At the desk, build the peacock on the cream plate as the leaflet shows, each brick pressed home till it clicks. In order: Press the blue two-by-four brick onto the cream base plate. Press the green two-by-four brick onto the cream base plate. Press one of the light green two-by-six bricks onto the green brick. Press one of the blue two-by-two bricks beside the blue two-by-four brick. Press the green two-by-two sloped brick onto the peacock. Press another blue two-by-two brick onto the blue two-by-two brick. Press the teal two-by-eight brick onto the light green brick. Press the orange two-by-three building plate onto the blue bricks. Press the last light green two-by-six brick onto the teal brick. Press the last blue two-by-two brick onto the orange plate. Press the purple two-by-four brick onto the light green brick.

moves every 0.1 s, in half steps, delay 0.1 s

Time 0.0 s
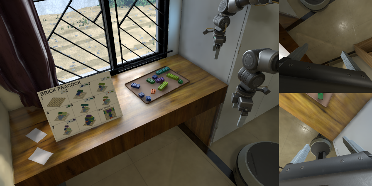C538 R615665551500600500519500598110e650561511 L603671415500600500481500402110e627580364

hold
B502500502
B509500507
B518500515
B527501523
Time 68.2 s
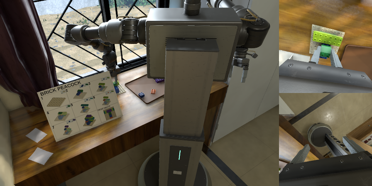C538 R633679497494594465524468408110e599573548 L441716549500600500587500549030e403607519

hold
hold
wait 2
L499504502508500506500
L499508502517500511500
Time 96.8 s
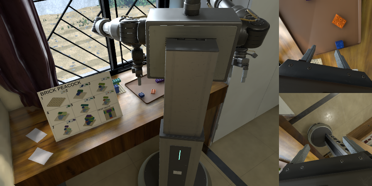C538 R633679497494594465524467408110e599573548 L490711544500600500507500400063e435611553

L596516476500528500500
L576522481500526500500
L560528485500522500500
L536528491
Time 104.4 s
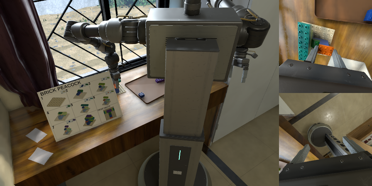C538 R633679497494594465524468408110e599574548 L446714540500600500549500413046e403604521

hold
hold
hold
hold
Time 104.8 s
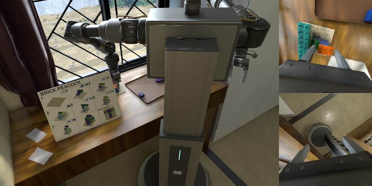C538 R633679497494594465524468408110e599573548 L446714540500600500549500413063e403604521

hold
L509482502500500500484
L520466507e504482514
L547464519500510500500
L575472529500520500500
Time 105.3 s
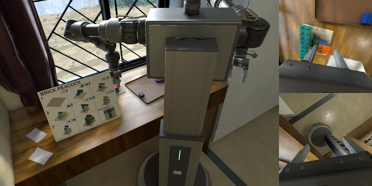C538 R633679497494594465524468408110e599573548 L448710541500600500548500412048e403602522

L595484536500528500500
L606494542500532500500
L613500543500534500500
L613502543500536500500
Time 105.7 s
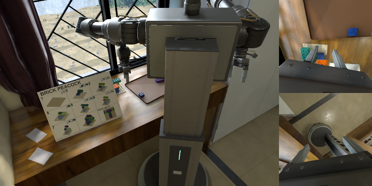C538 R633679497494594465524467408110e599573548 L468707549500600500529500404047e415604537

L611502542500536500500e606512582
L610504540500536500500e608508573
L611506542500536500500e610508565
L611508542500534500500e609510553
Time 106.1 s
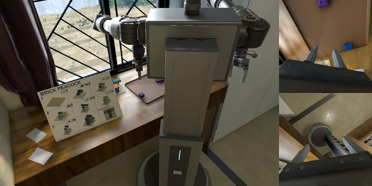C538 R633679497494594465524468408110e599573548 L491708557500600500504500400047e436607555

L613508543501534498500e612508545
L611508542501536498500
L610506543500536500500
L610506543500536500500
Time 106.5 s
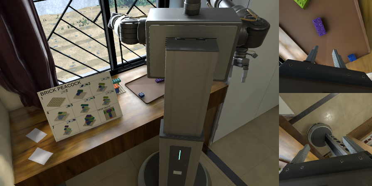C538 R633679497494594465524468408110e599573548 L514710566500600500479500402047e459608564

L610506543501534498500
L610508540501534498500
L603510540502536501500
L595514536502536501500
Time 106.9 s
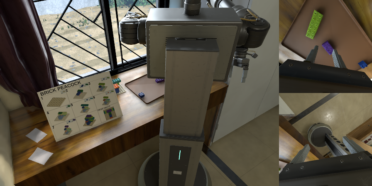C538 R633679497494594465524468408110e599573548 L536711575500600499456499410047e482610568

L579520530501530498500
L560526522501524498500
L535528514501516498500
L516526509
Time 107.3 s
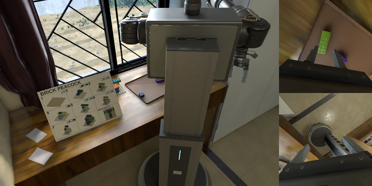C538 R633679497494594465524468408110e599573548 L551716581500600500438500422047e502612566

L503516503
hold
hold
hold
L503516500
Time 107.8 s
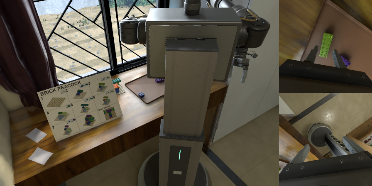C538 R633679497494594465524468408110e599573548 L552719582500600500437500422047e505614564

L503534500
L501540498
L499534502
L500526500
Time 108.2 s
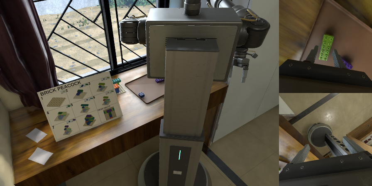C538 R633679497494594465524468408110e599573548 L553724582500600500437500422047e507618563

L500516500
L500506500
hold
hold
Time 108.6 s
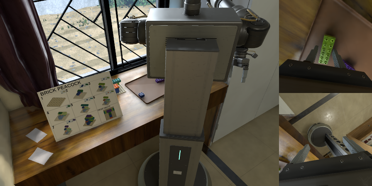C538 R633679497494594465524468408110e599573548 L553728582500600500437500422047e509621561

L500500500500500500460
L500500500500500500460
L500500500500500500460
L498500499500500500466
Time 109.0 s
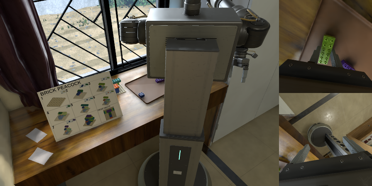C538 R633679497494594465524468408110e599573548 L553728582500600500437500422031e509621561

hold
L500500500
hold
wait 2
L498480499
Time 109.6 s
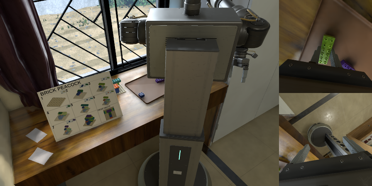C538 R633679497494594465524468408110e599573548 L553728582500600500437500422030e509621561

L491460498500498500500
L475440495500490500500
L455432488500482500500
L426436485500474500500
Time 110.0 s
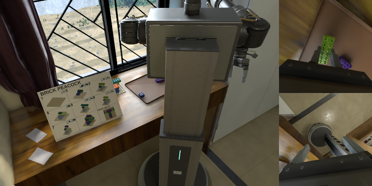C538 R633679497494594465524468408110e599573548 L551721581500600500439500421030e504616564

L405452480499470502500
L390468475497468500500
L387480475497468500500
L384486476500468500500
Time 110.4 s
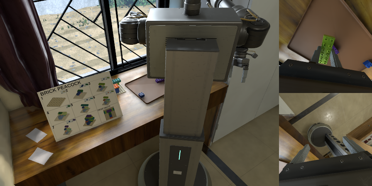C538 R633679497494594465524467408110e599573548 L533710577500600501456501410030e483609568

L386488474500468500500
L386486474500468500500
L386486474499468502500
L386486474499468502500
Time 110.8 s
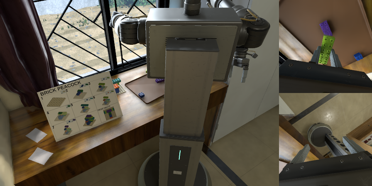C538 R633679497494594465524467408110e599573548 L510707572500600501478501403030e458607564

L386486474499468502500e396480456
L384486476500468500500e395476448
L384488476498468499500
L387490475498470499500
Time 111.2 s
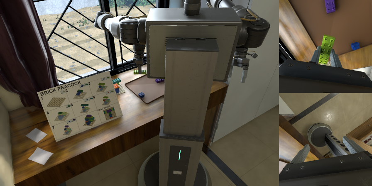C538 R633679497494594465524467408110e599573548 L486704567500600501501501400030e436603555

L386492474499470502500
L387494475499468502500
L389496474500468500500
L393500475500468500500
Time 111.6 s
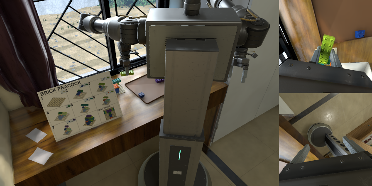C538 R633679497494594465524467408110e599573548 L463703562500600500523500403030e416600540

L402506477500470500500
L418514483500472500500
L437522488502476501500
L461524493500486503500
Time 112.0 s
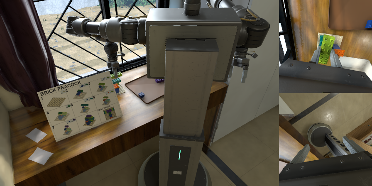C538 R633679497494594465524468408110e599573548 L443704557501600500543499410030e405599525

L480524496
L494518498
L500514500
hold
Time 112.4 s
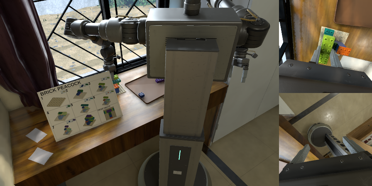C538 R633679497494594465524468408110e599573548 L437709556500600500549500413030e403600523

L500504500
hold
L501500498
hold
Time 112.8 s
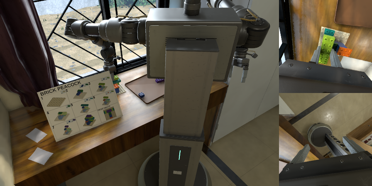C538 R633679497494594465524468408110e599573548 L437710556500600500549500413030e404601523

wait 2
L500502500
L500504500e502496504
L501506498e500496503
L500508500e503500505
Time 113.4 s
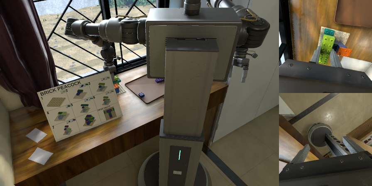C538 R633679497494594465524468408110e599573548 L437710556500600500549500413030e404601524

L500508500
L500508500
L501510498
L501514498
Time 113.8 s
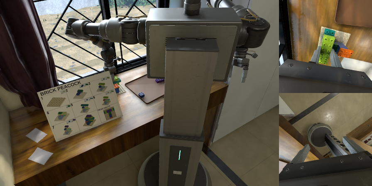C538 R633679497494594465524468408110e599573548 L437712556500600500549500413030e404601524

L501522498
L501526498498500499500
L501528498
hold
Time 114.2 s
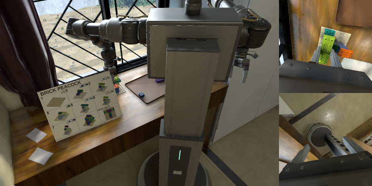C538 R634679497494594466524468408110e599574548 L437712556499600501549501413030e405601525

hold
hold
hold
L501512498
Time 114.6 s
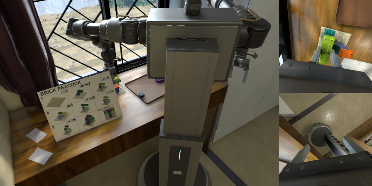C538 R633679497494594465524468408110e599574548 L437713556499600501549501413030e405602525

L501502498
L500500500
L500498500498500499517
hold
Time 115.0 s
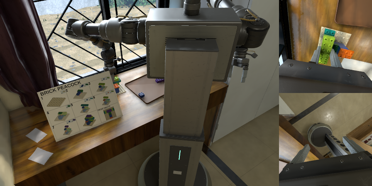C538 R633679497494594465524467408110e599574548 L437713556500600500549500413030e404601524

hold
hold
hold
hold
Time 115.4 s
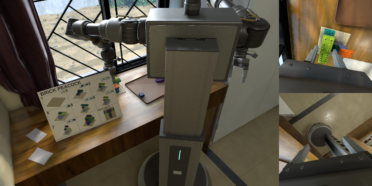C538 R633679497494594465524468408110e599573548 L437713556500600500549500413047e405601524

hold
L501500498
hold
hold
hold
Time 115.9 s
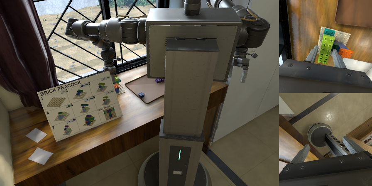C538 R633679497494594465524468408110e599573548 L437713556500600500549500413047e405601524

L505482497
L515464492
L540456481
L564462468500498500500
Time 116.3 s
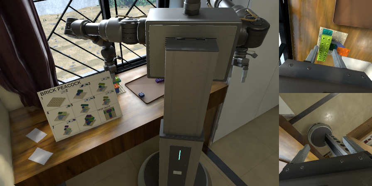C538 R633679497494594465524467408110e599573548 L439708555500600500549500413047e404600523

L586476457500496500500
L599492451500494500500e534510550
L603504446
L605508447500496500500
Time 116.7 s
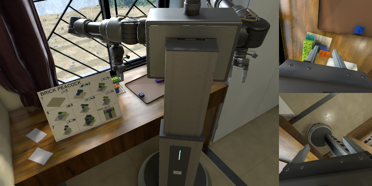C538 R633679497494594465524468408110e599573548 L457704546500600500551500414047e407600529

L605512444498494499500
L603516446498494499500
L597526451
L587534456500496500500
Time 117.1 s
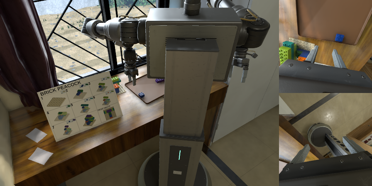C538 R633679497494594465524468408110e599573548 L478707535500600500554500416047e422608543

L565542466500494500500e583552541
L543546477
L520542488
L508532494
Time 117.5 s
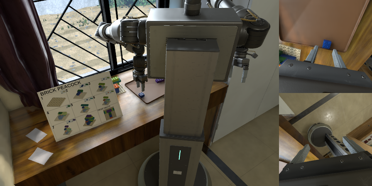C538 R633679497494594465524468408110e599573548 L490716529500600500556500417047e438619552

L501518498
L500506500
hold
hold
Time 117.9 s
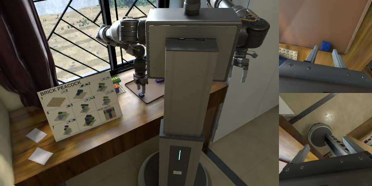C538 R633679497494594465524468408110e599573548 L491719528500600500557500417047e439623551

hold
L500518500500498500500
L500534500
L500540500
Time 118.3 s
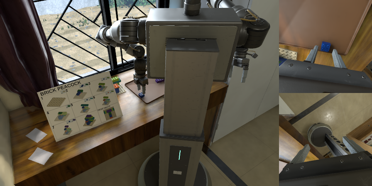C538 R633679497494594465524468408110e599573548 L491721528500600500557500418047e439623551

L500534500
L500524500
L500514500
L500506500
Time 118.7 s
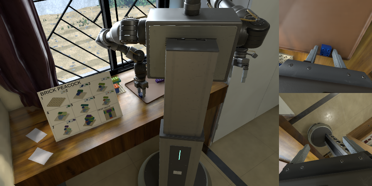C538 R633679497494594465524468408110e599573548 L491727529500600500557500418047e439628549

hold
hold
L500500500500500500460
L500500500500500500460
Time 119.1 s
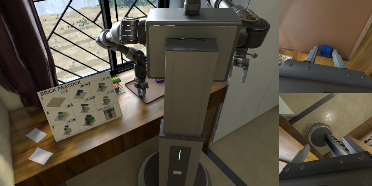C538 R633679497494594465524468408110e599573548 L491728529500600500557500418047e439628548

L500500500500500500460
L500500500500500500469
hold
hold
L500480500
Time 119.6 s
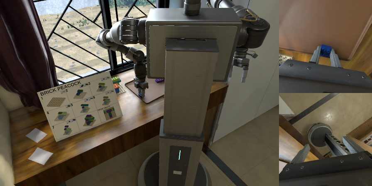C538 R633679497494594465524468408110e599573548 L491728529500600500557500418030e439628548

L498460499
L493436502
L483422504499502502500
L463414513499504502500e462424507
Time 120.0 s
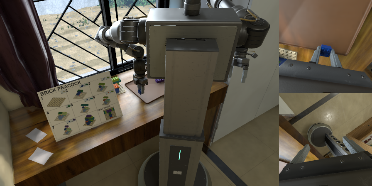C538 R633679497494594465524467408110e599573548 L490718529500600500557500418030e438624550

L440416518499506502500e436418485
L417436524500506500500e405424451
L401458527500506500500
L393474530500506500500
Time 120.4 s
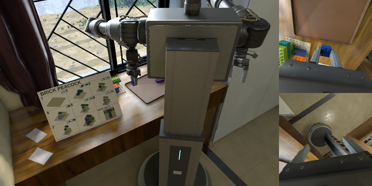C538 R633679497494594465524467408110e599574548 L477703533500600500554500416030e426609547

L392482532
L399494530500504500500
L409502528500506500500
L425516523
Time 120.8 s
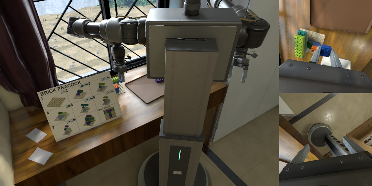C538 R633679497494594465524468408110e599573548 L455701539501600500551499414030e406600527

L443526518502504501500
L465530510
L486526504
L499520502
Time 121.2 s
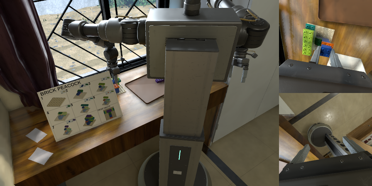C538 R633679497494594465524468408110e599573548 L445706542500600500549500413030e401600519

L501512498
L500506500
L500502500
hold
